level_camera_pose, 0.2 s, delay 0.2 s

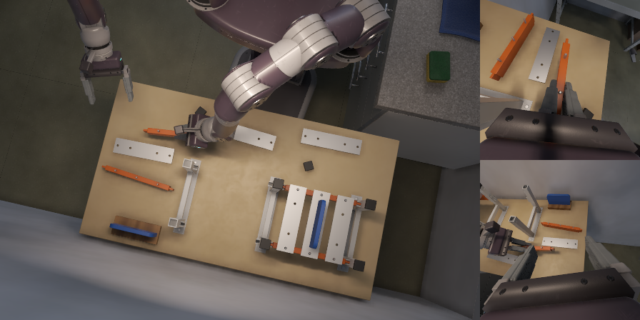R -353 1235 334, 5 70 -71, -100 0 -7, 94. L -186 1418 267, -63 77 8, 11 -1 99, 15. Base. Camera 1522, 0 99 13, 100 0 0
R412809334505570429400500493094 L453855317437577508511499599015 B500500500

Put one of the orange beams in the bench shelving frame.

L453830317437577508511499599000
